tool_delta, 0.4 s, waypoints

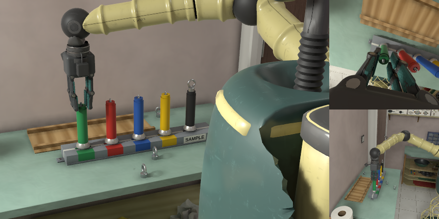R -235 528 1331, 0 100 0, 92 0 39, 28. Base. Camera 709, 1 38 92, 100 -2 0

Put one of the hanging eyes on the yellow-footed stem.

R500499498500500500512 B500500500
